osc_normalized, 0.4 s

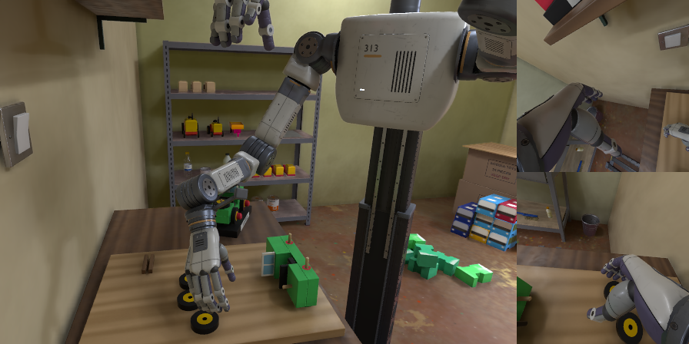R 542 -173 893, -25 30 -92, 89 44 -9, 74, tips 15 2 125, 21 91 126, 4 91 125, -13 93 122, -28 93 107. L 620 -81 1386, 0 0 -100, -100 0 0, 96, tips 15 12 123, 21 -106 124, 4 -106 125, -13 -107 122, -28 -104 102. Base. Camera 1033 210 1351, -80 -51 -30, -55 84 3

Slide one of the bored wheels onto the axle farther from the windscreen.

[0.187, -0.124, -0.132, -0.348, -0.236, -0.120, -0.55, 0.000, 0.000, 0.000, 0.000, 0.000, 0.000, 0.000, 0.000, 0.000, 0.000, 0.000, 0.000, 0.000, 0.000, 0.000, 0.000, 0.000, 0.000, 0.000, 0.000, 0.000, -1.00, 0.000, 0.000, 0.000, 0.000, 0.000, 0.000, 0.000, 0.000, 0.000, 0.000, 0.000, 0.000, 0.000, 0.000, 0.000, 0.000, 0.000, 0.000]
